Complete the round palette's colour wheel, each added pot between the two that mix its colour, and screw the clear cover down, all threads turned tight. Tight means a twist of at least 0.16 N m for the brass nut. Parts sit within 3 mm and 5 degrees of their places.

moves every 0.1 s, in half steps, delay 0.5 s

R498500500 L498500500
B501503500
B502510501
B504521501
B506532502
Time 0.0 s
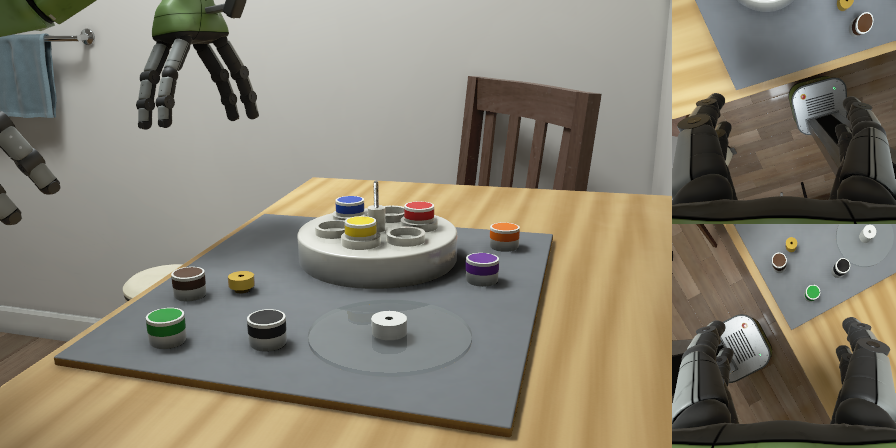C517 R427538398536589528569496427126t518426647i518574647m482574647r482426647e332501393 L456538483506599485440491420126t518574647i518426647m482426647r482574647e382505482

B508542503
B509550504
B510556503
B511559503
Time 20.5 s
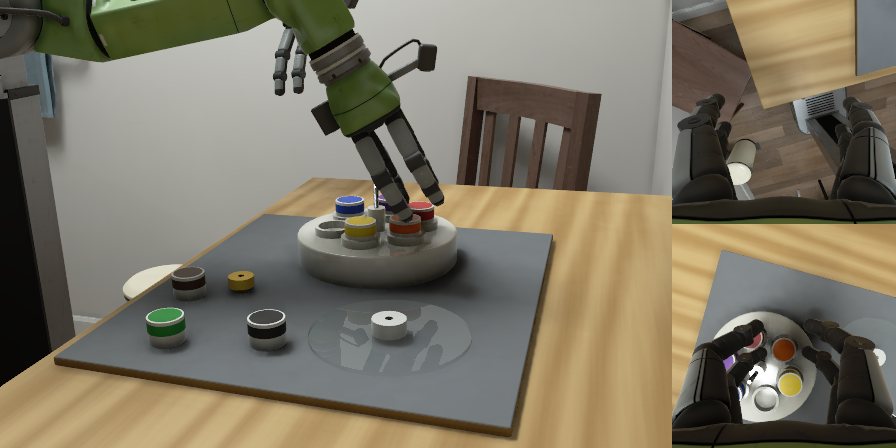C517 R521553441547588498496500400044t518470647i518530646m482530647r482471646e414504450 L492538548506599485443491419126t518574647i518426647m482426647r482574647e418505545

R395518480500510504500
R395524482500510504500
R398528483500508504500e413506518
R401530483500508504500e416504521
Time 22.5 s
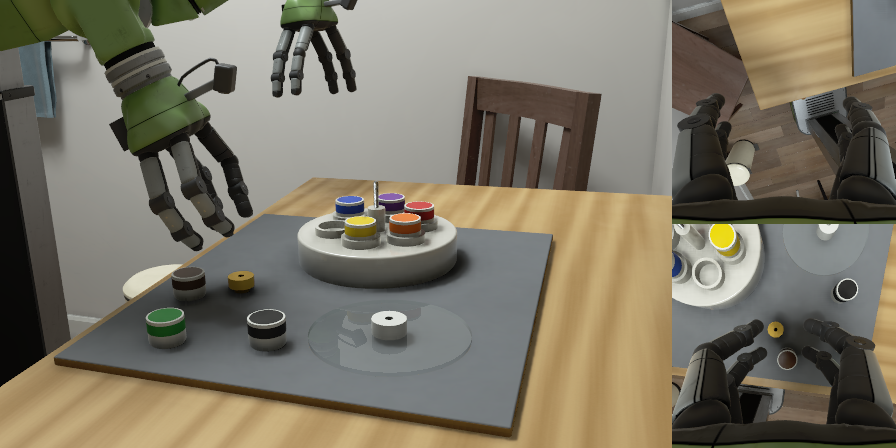C517 R468557426541591492482500402044t518470647i518530646m482530647r482470646e369504455 L490539545506599484443490419126t518574647i518426647m482426647r482574647e417505542

hold
hold
hold
hold
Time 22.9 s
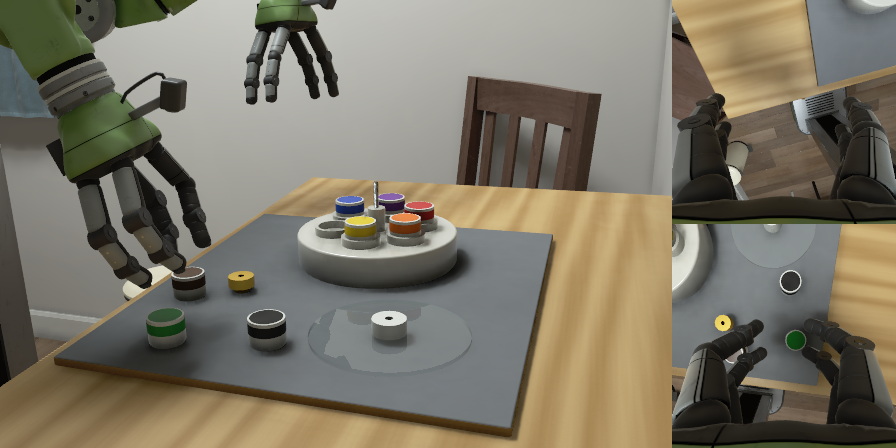C517 R460557402541591494482501402044t518470647i518530646m482530647r482470646e361504432 L482537520506599486443492419126t518574647i518426647m482426647r482574647e409505519

hold
hold
hold
hold
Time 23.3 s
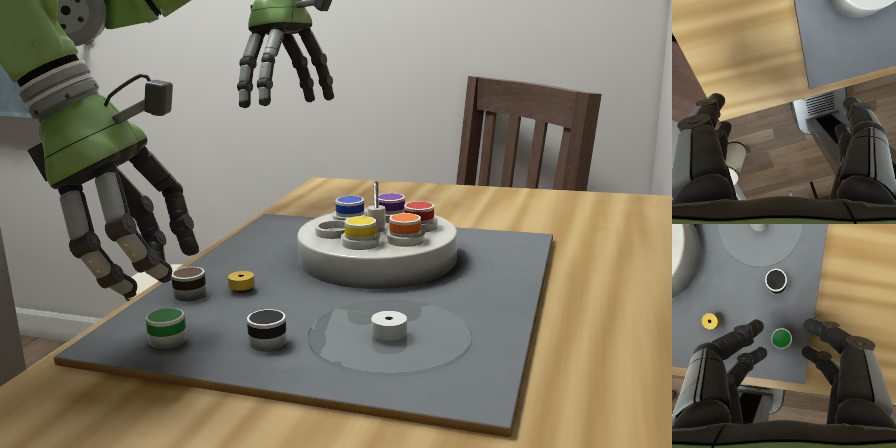C517 R459557401541591493482500402044t518470647i518530646m482530647r482470646e360504429 L482538520506599485443491419126t518574647i518426647m482426647r482574647e408505517

hold
hold
R502502504
R510514501
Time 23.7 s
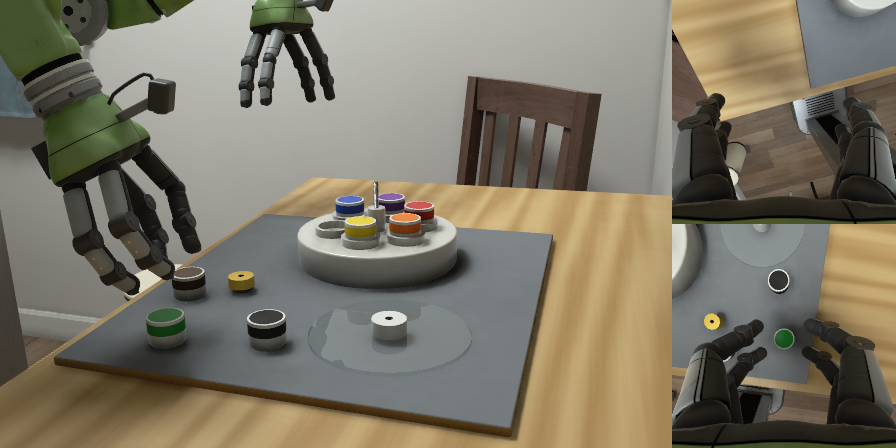C517 R459557401541591493482501402044t518470647i518530646m482530647r482470646e361504430 L482538520506599485443491419126t518574647i518426647m482426647r482574647e408505517

R518528500500498500500
R516542500
R510548501498498500500
R502540502
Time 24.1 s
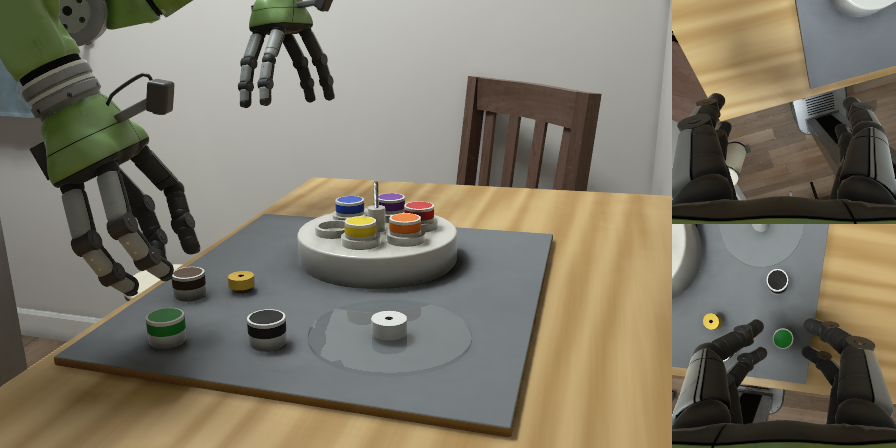C517 R459557401541591493482500402044t518470647i518530646m482530647r482470646e360504430 L482538520506599485443491419126t518574647i518426647m482426647r482574647e408505517

R500526502
R498514500
hold
hold
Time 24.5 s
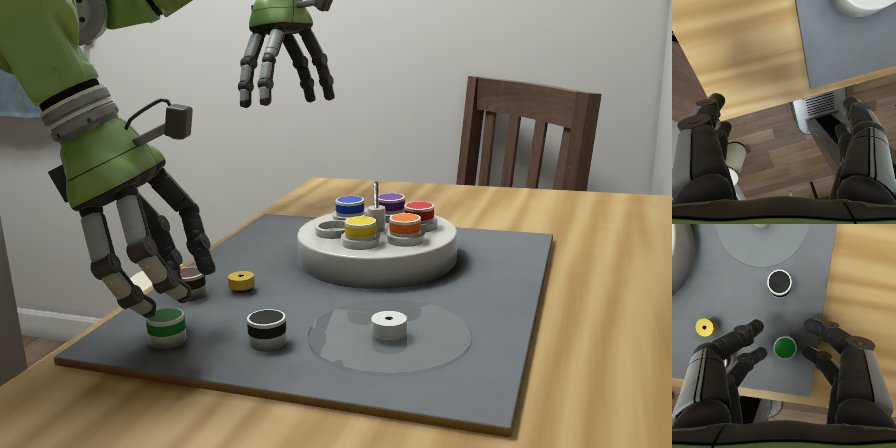C517 R463564402541591493483500402044t518470647i518530646m482530647r482470646e363505429 L482538520506599485443491419126t518574647i518426647m482426647r482574647e408505517

R498498500
Rt500503500i500497500m500497500r500502500
Rt500505500i500495500m500495500r500504500
Rt500505500m500495500r500504500
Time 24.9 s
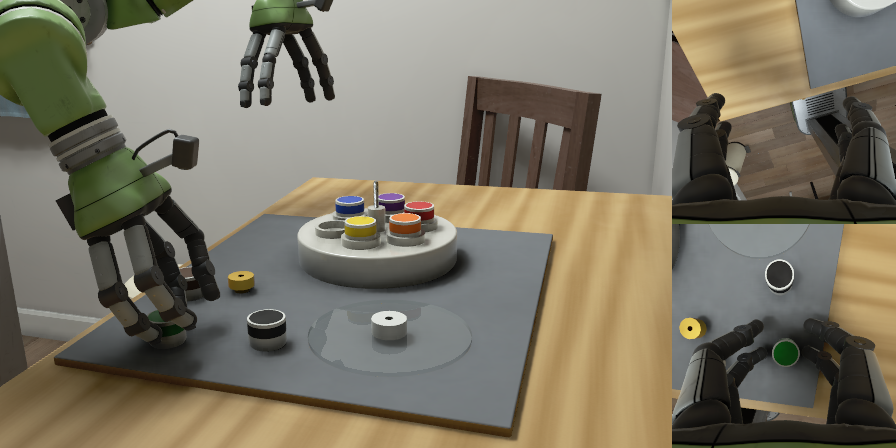C517 R463569402541591492483499401044t518470647i518530646m482530647r482470646e364507428 L482538520506599485443491419126t518574647i518426647m482426647r482574647e408505517

Rt500505500i500495500m500495500r500504500
Rt500504500i500495500m500495500r500504500
Rt500503500r500504500
Rt500503499i500496499m500495499r500504499
Rt500509497i500488496m500486495r500514496
R500498500t500514494i500480492m500478491r500522492
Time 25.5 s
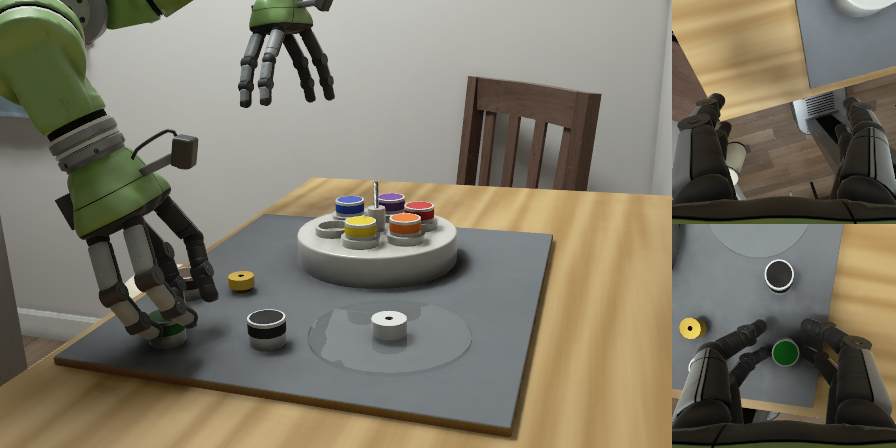C517 R463569402541591492483499401034t518475647i518526646m482525647r482474646e363507428 L482538520506599485443491419126t518574647i518426647m482426647r482574647e408505517

R500486502t500510496i500485494m500480492r500520493
R505472509t500492503i500510504m500499501r500502501
R517464530500496500500r500503501
R534466553500492500500
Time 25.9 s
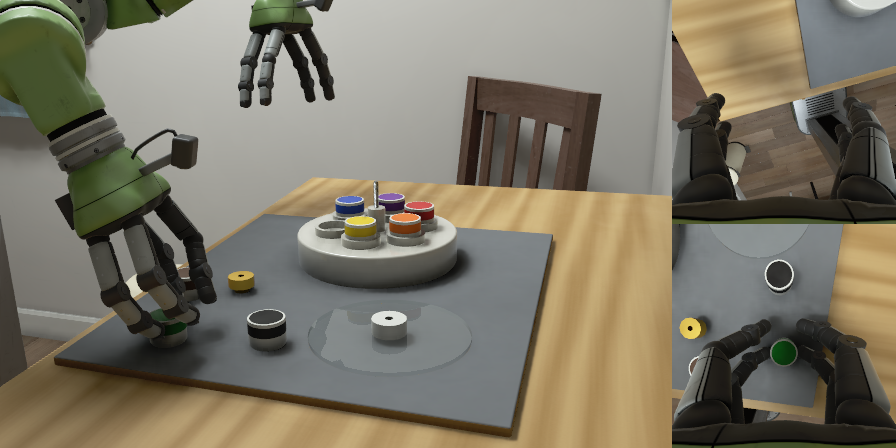C517 R463569402541591492483499401024t518480646i518520646m482523647r482476646e363507428 L482538520506599485443491419126t518574647i518426647m482426647r482574647e408505517

R548466571500488500500
R556466582502486500500r500505499
R558466588502484500500m500496499
R558468590502482500500r500505498
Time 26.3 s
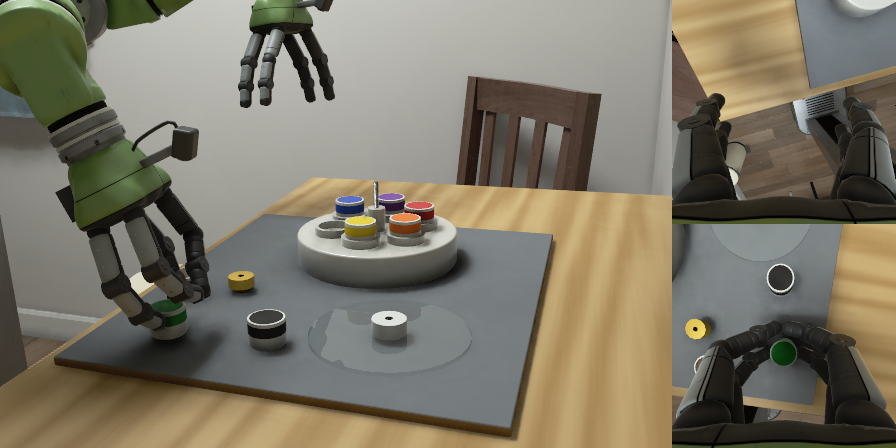C517 R463566402541591492483499401003t518488643i518508642m482522646r482477646e364506428 L482538520506599485443491419126t518574647i518426647m482426647r482574647e408505517

R558468590502482500500m500495498r500505498
R556468588502482500500m500494498r500505498
R556472586500482500500r500506498
R554478583500486500500m500493498
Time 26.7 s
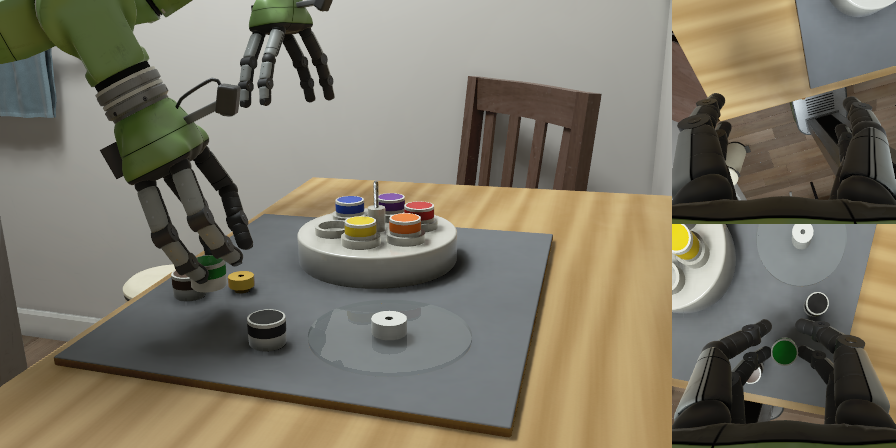C517 R472559416541591495490499401025t518479646i518521647m482524648r482477648e370505425 L482538520506599485443491419126t518574647i518426647m482426647r482574647e408505517

R544488568502490500500
R530498549502494498500
R515502526m500492498r500507498
hold
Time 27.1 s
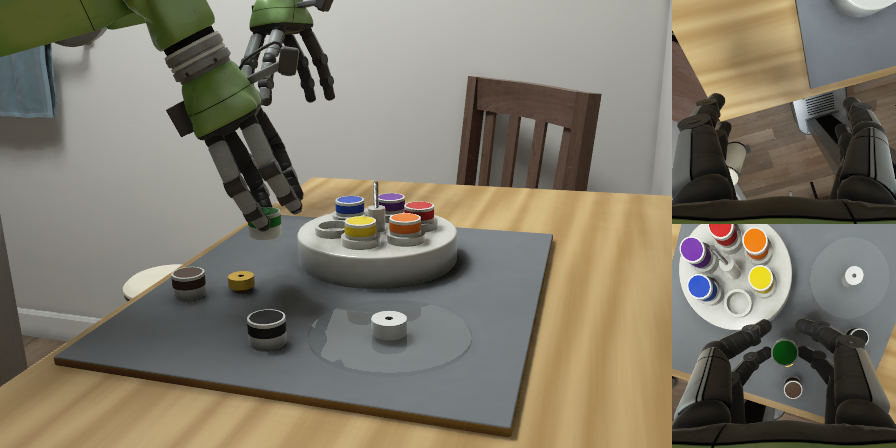C517 R486552437541591501504500400026t518479646i518521647m482523647r482477647e386504425 L482538520506599485443491419126t518574647i518426647m482426647r482574647e408505517

Rm500491497
Rr500508498
hold
Rm500491498
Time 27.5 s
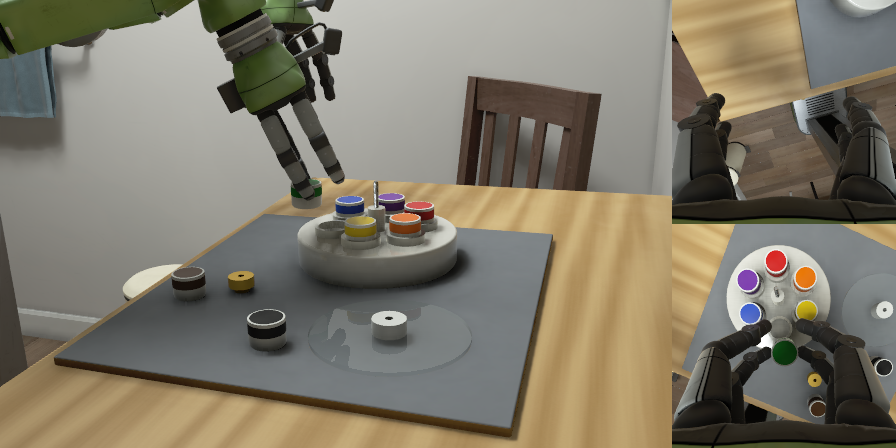C517 R494550449541591503510499401026t518479646i518521647m482523647r482477647e394503428 L482538520506599485443491419126t518574647i518426647m482426647r482574647e408505517

R498500498r500509498
R498500496m500490497
Rm500490497
Rr500510497
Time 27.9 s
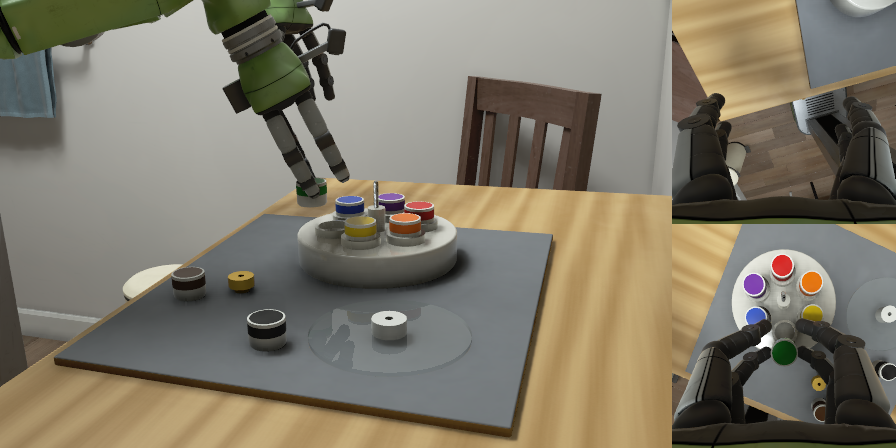C517 R495551450542591504510500401026t518479646i518521647m482523647r482477647e395503428 L482538520506599485443491419126t518574647i518426647m482426647r482574647e408505517

Rm500490497
R498498500m500489497r500511497
R508500501
R523504504
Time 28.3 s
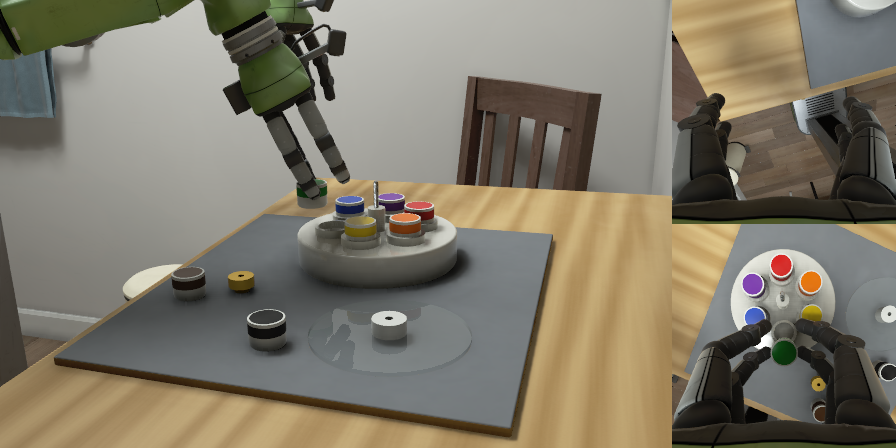C517 R495551450542591504510500401026t518479646i518521647m482522647r482477647e395503428 L482538520506599485443491419126t518574647i518426647m482426647r482574647e408505517

R528514503r500512496
R522528502m500488497
R510532501
R502526502
R498518500m500487496r500512496
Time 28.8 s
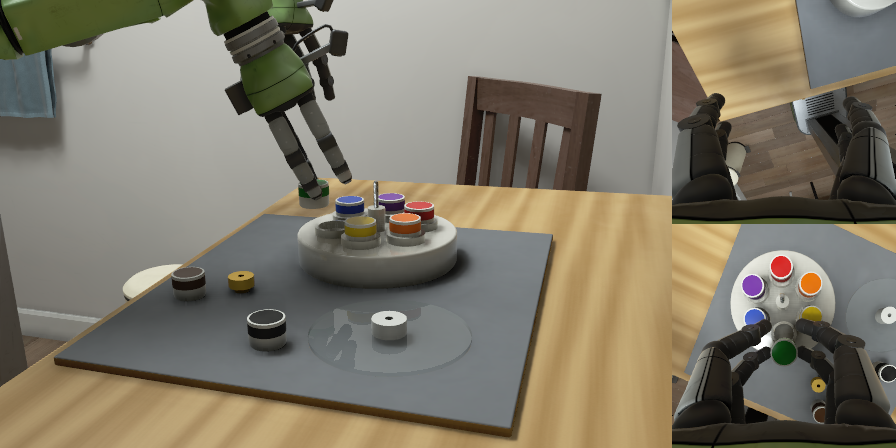C517 R496551450542591504510500401026t518479646i518521647m482522647r482477647e395503428 L482538520506599485443491419126t518574647i518426647m482426647r482574647e408505517

R496516498500498500500
R498512498r500513496
Rm500486496
hold
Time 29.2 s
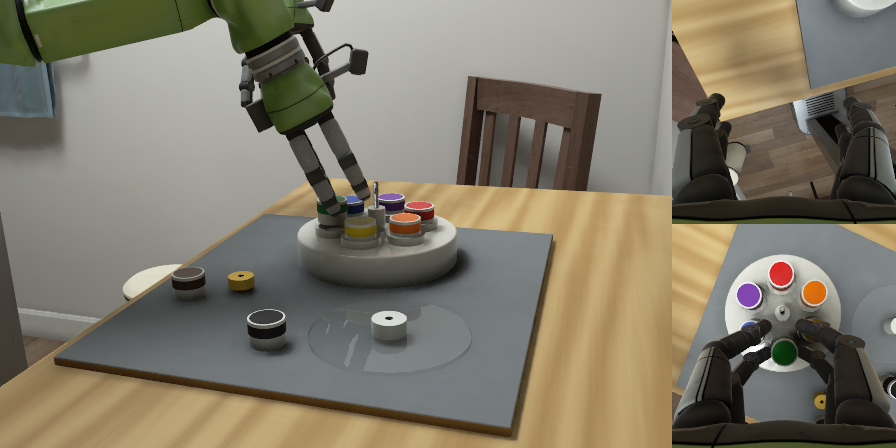C517 R501557451542591504510500401026t518479646i518521647m482523647r482478647e400504429 L482538520506599485443491419126t518574647i518426647m482426647r482574647e408505517

hold
Rt500494500i500506500m500492496r500507497
Rt500491500i500509500m500496497r500503497
Rm500498497r500502497
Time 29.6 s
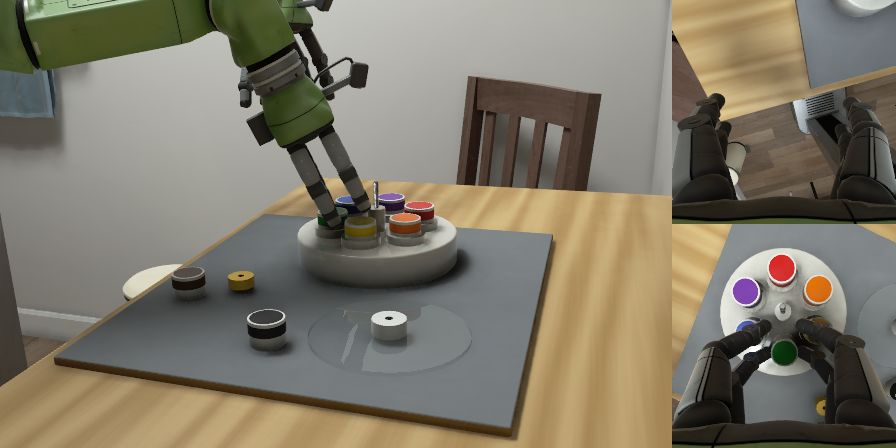C517 R501560450542591504511500401026t518479646i518521647m482522647r482478647e400504429 L482538520506599485443491419126t518574647i518426647m482426647r482574647e408505517

Rm500499498r500501498
Rm500500499r500500499
Rm500501500r500499500
Rm500502500r500498500
Rm500503501r500497501
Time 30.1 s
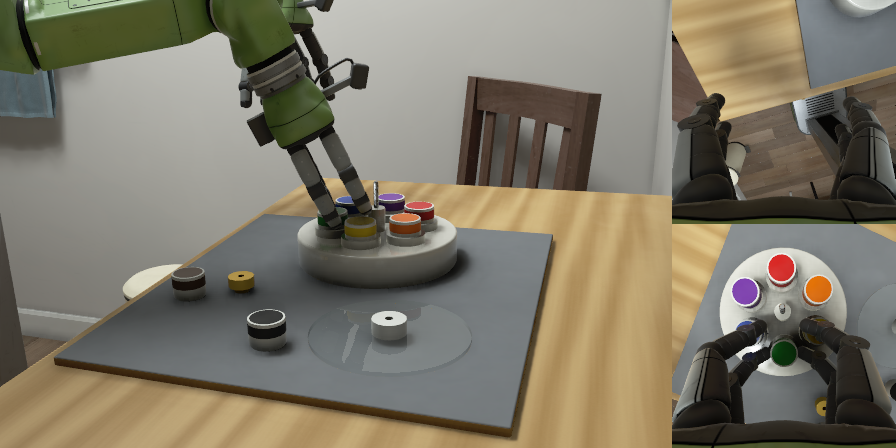C517 R501560450541591504511500401039t518472647i518527647m482523646r482477646e400504429 L482538520506599485443491419126t518574647i518426647m482426647r482574647e408505517

R498492500m500505501r500496501
R498480500m500504502r500496502
R499466494500502500500m500503501
R502454484
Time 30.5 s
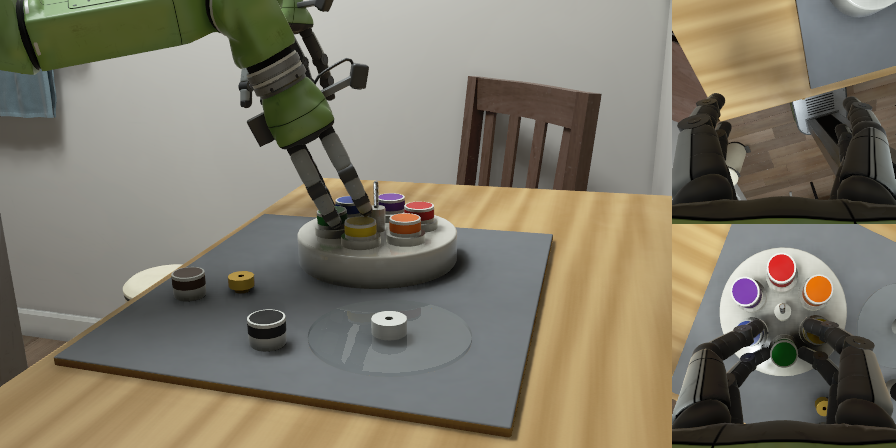C517 R501560450542591504511500401043t518470646i518529647m482524645r482475645e400504429 L482538520506599485443491419126t518574647i518426647m482426647r482574647e408505517

R505458459500504500500
R512470430500506500500
R518490405500510500500e510504481
R520504393500512498500
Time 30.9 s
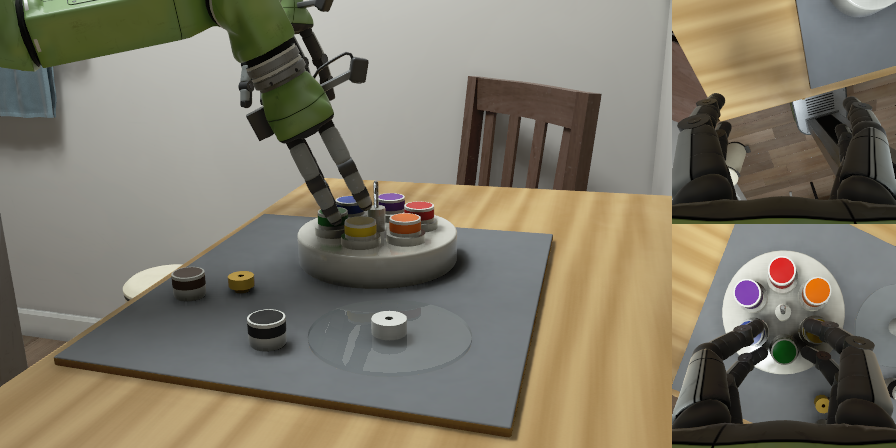C517 R501557450541591504511500401043t518470646i518530647m482529646r482471646e400504429 L482538520506599485443491419126t518574647i518426647m482426647r482574647e408505517

R520514391500514498500
R522518391500514498500
R518526395500514498500
R519532399498514498500
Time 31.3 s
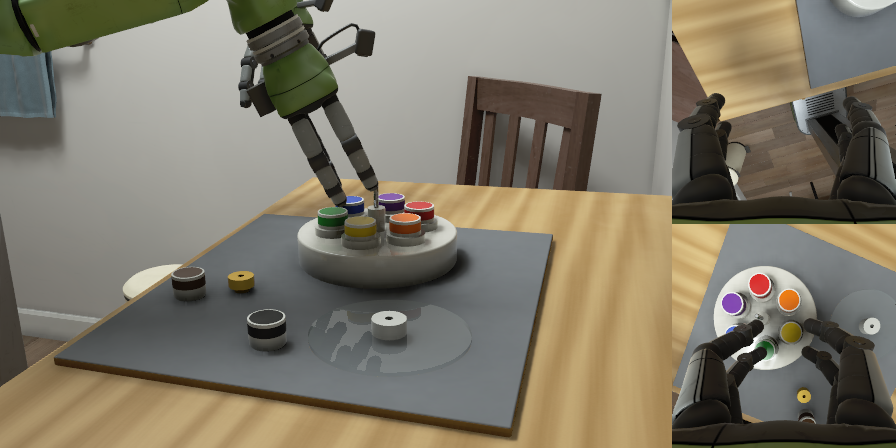C517 R503550440542591503507500400043t518470646i518530647m482529646r482470647e401502428 L482538520506599485443491419126t518574647i518426647m482426647r482574647e408505517

R515538416498510498500
R511536438498506498500
R504526465
R500512486
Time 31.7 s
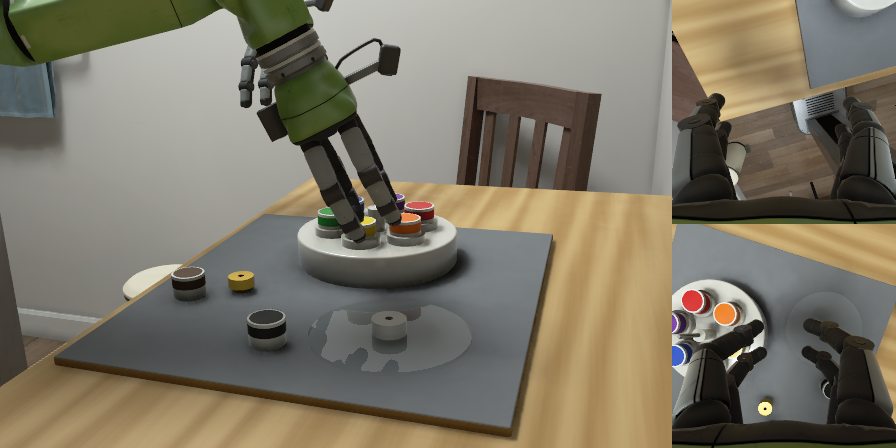C517 R508554417543591500498501400043t518470646i518530647m482530646r482470647e404503423 L482538520506599485443491419126t518574647i518426647m482426647r482574647e408506517

R498500498500502500500
R498498500
hold
R502506500
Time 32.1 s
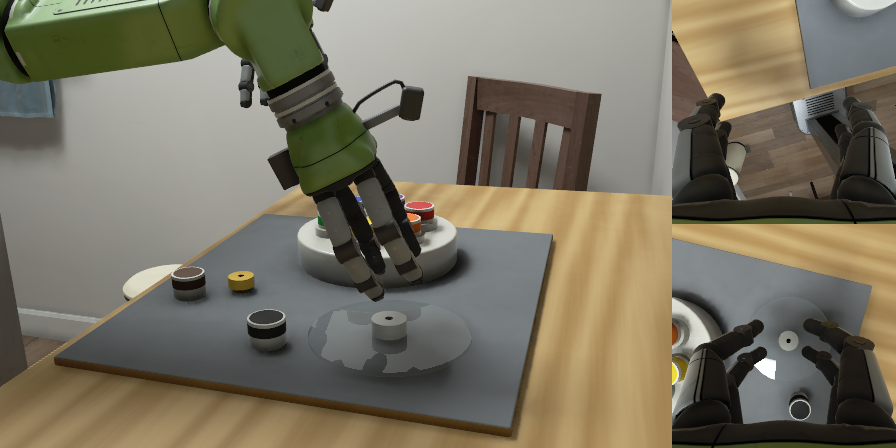C517 R511561402543590497492500400043t518470646i518530647m482530646r482470647e408503418 L482538520506599485443491419126t518574647i518426647m482426647r482574647e408506517

R508516501
R510528501
R508532499
R502532500
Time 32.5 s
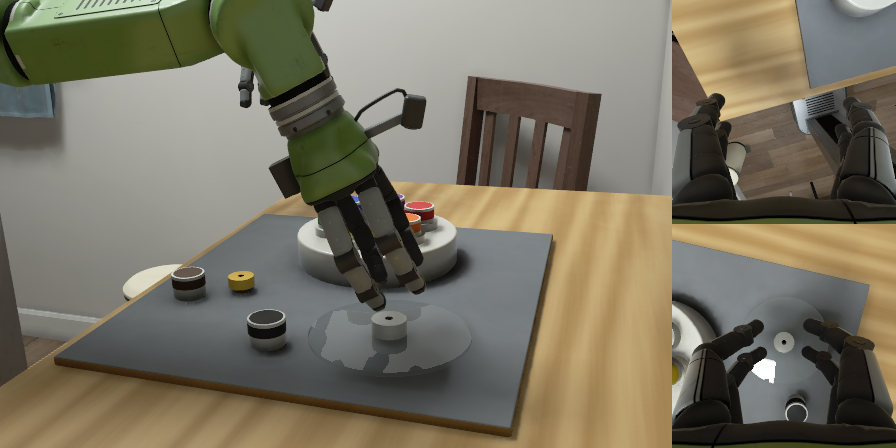C517 R511562401543590496491500400043t518470646i518530647m482530646r482470647e409503418 L482538520506599485443491419126t518574647i518426647m482426647r482574647e408506517

R500522500500500498500
R496514500
hold
hold
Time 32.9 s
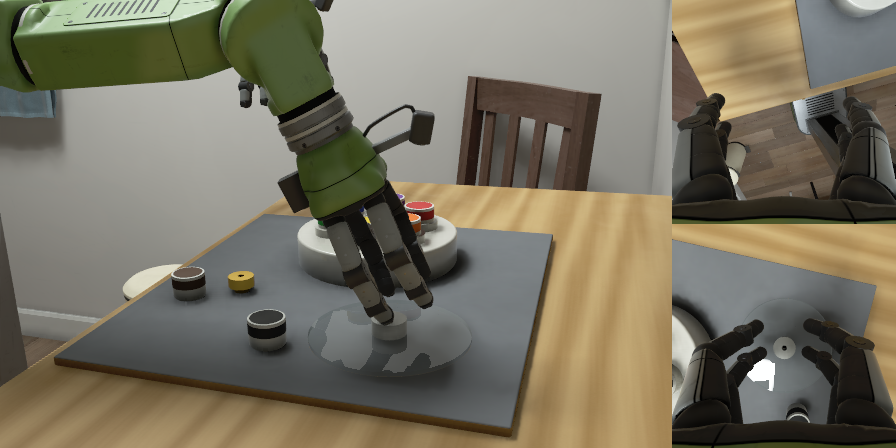C517 R513566401542590496491500400043t518470646i518530647m482530646r482470647e410504418 L482538520506599485443491419126t518574647i518426647m482426647r482574647e408506517

hold
hold
Rt500505500i500495500m500495500r500505500
Rt500510500
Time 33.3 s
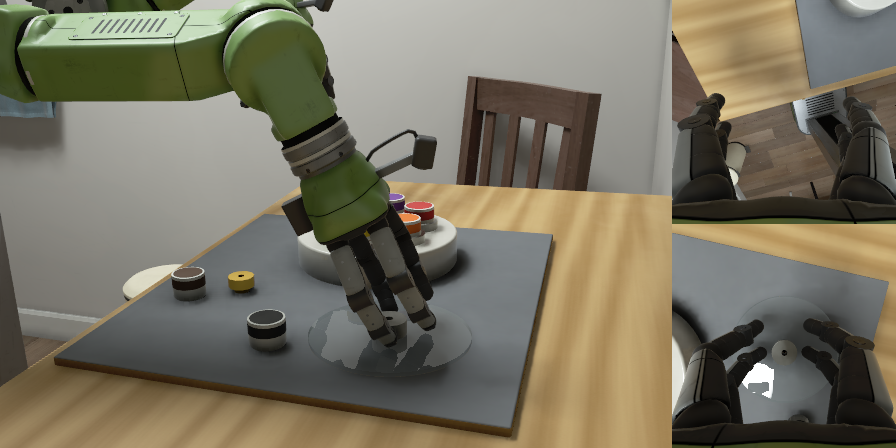C517 R513570401543590496491500400043t518470646i518530647m482530646r482470647e411504418 L482538520506599485443491419126t518574647i518426647m482426647r482574647e408506517

Rt500505500i500495500m500495500r500505500
Rt500505500i500495500m500495500r500505500
Ri500495500m500495500r500505500
Rt500501500i500499500m500499500r500502500
Rt500505498i500491497m500491497r500509497
Rt500512495i500482493m500481493r500519493
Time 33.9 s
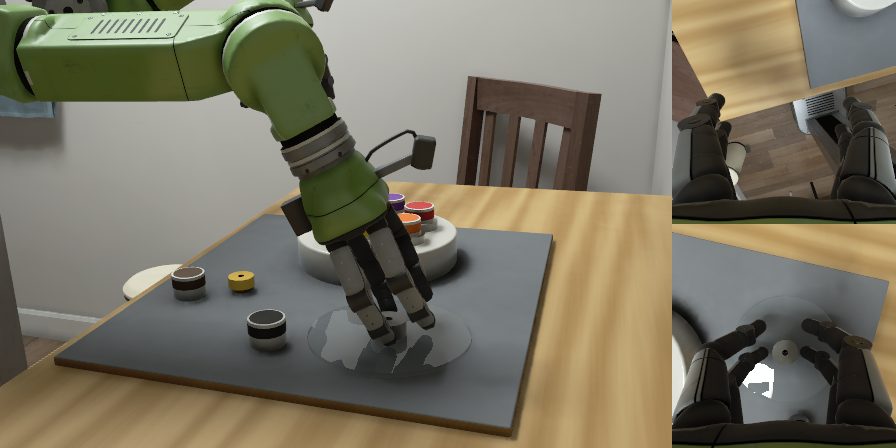C517 R513570401543590496491500400035t518475647i518526647m482526646r482473647e411504418 L482538520506599485443491419126t518574647i518426647m482426647r482574647e408506517

R498492500t500516493i500477490m500475490r500525490
R498478500t500510496i500485494m500478491r500522491
R501454508t500489505i500514506m500499501r500501501
R498434520
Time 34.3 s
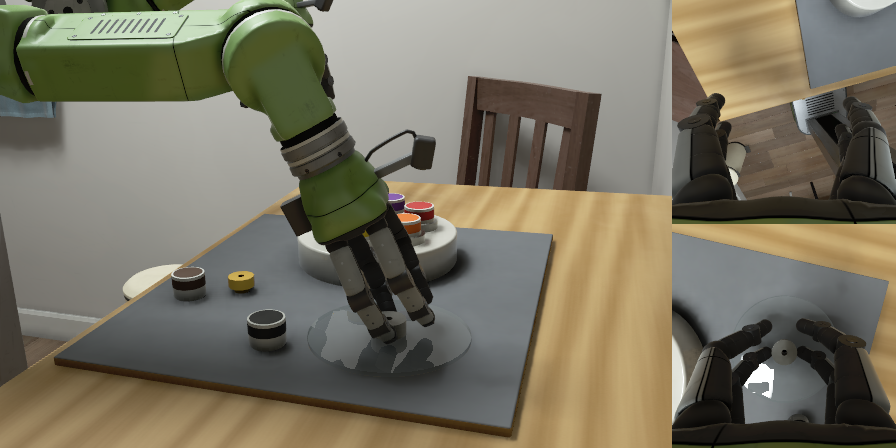C517 R513570401543590496491500400026t518480646i518521647m482523647r482477647e411504418 L482538520506599485443491419126t518574647i518426647m482426647r482574647e408506517

R499422542
R497426565m500497500r500503500
R499434581
R500444591m500496500r500504500
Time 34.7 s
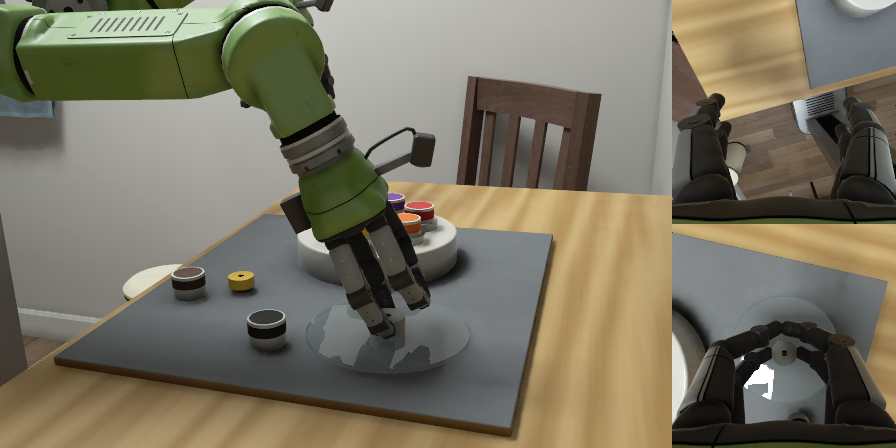C517 R513568401543590496491500400000t518491642i518504640m482521646r482479646e410504418 L482538520506599485443491419126t518574647i518426647m482426647r482574647e408506517

R499454597r500504499
R499462599m500495499
R497468601r500505498
R499472601m500494498e513494531 Le500498500
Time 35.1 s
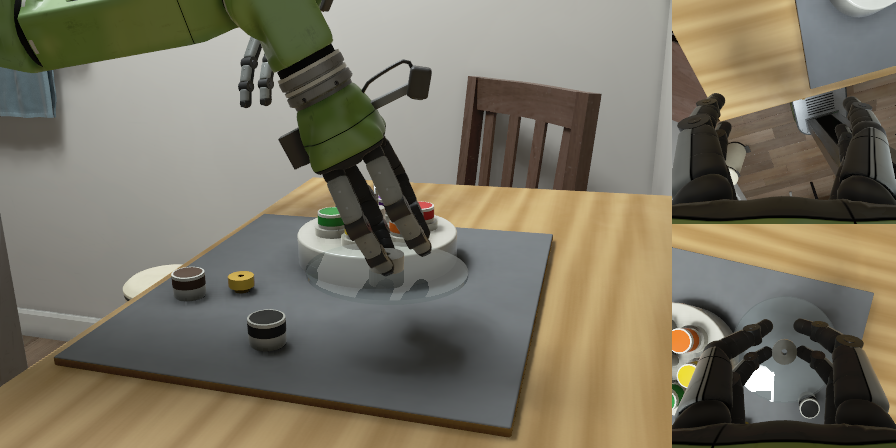C517 R513554411543590496491500400023t518480647i518519646m482522647r482478647e409501422 L482538520506599485443491419126t518574647i518426647m482426647r482574647e408506517

R498480593
R497490579
R496504557m500494497r500506498
R497520530
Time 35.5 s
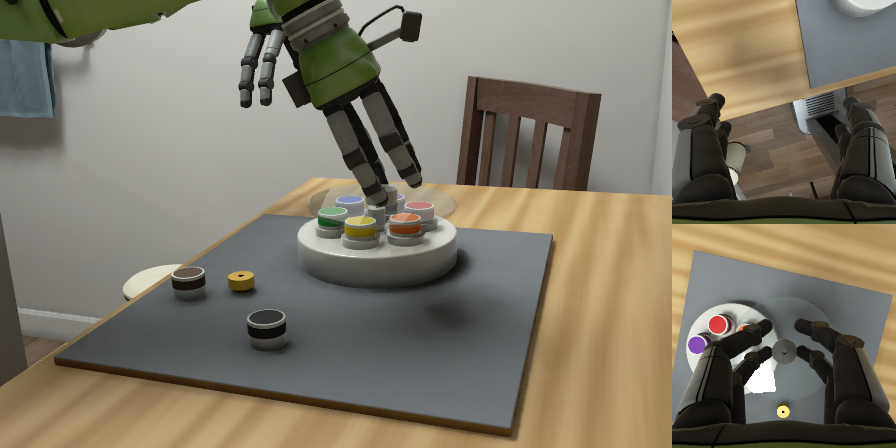C517 R513545428543590496491500400023t518480647i518520646m482522648r482478648e410499426 L482538520506599485443491419126t518574647i518426647m482426647r482574647e408506517

R497522510r500507498
Rm500493498
Rr500507498
R498498498r500508498
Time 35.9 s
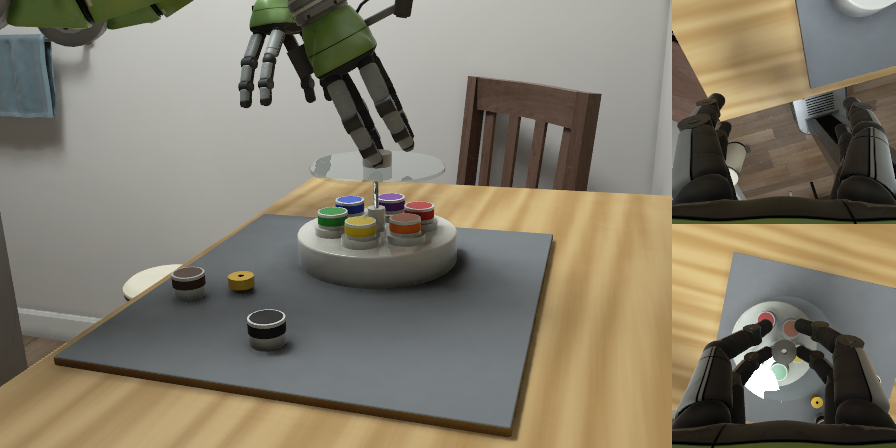C517 R513541447543590496491499400023t518480647i518520646m482521648r482478647e412497432 L482538520506599485443491419126t518574647i518426647m482426647r482574647e408505517

hold
hold
Rm500492498r500508497
R498502498r500509497
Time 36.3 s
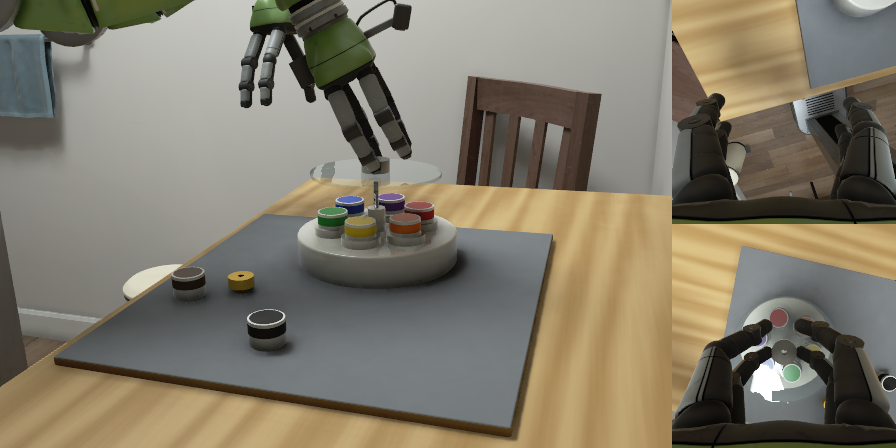C517 R513545452543590496491500400023t518480647i518520646m482521647r482478647e412498433 L482538520506599485443491419126t518574647i518426647m482426647r482574647e408505517

R498506498
R498508498m500491498
R498508498
R498508498m500490497r500509497
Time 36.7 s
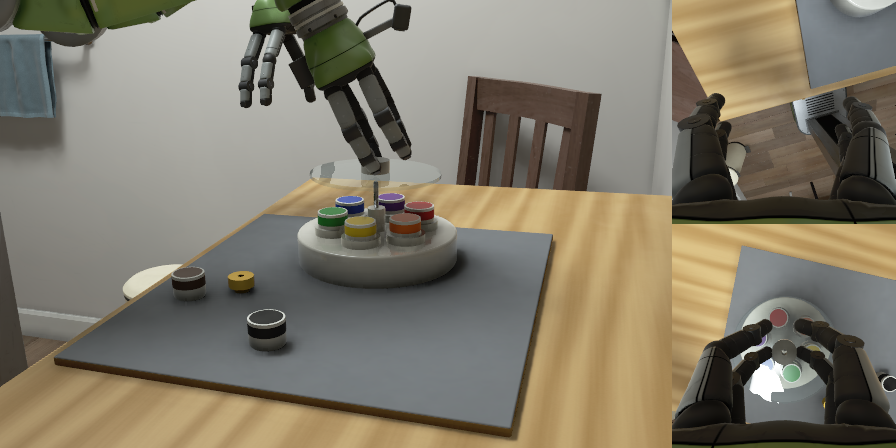C517 R513545451543590496491500400023t518480647i518520646m482521647r482478647e412498433 L482538520506599485443491419126t518574647i518426647m482426647r482574647e408505517

R498508498m500490497
R498508498
R498510498r500510497
R496510498m500489497
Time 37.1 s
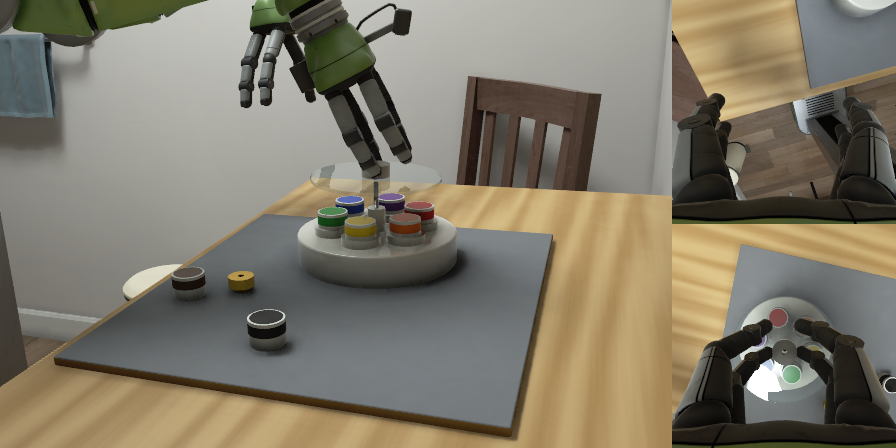C517 R513546451543590496491500400023t518480647i518520646m482522647r482479647e412498433 L482538520506599485443491419126t518574647i518426647m482426647r482574647e408505517

R496510500
R498508500
R498508500
R498508498m500488496r500511497
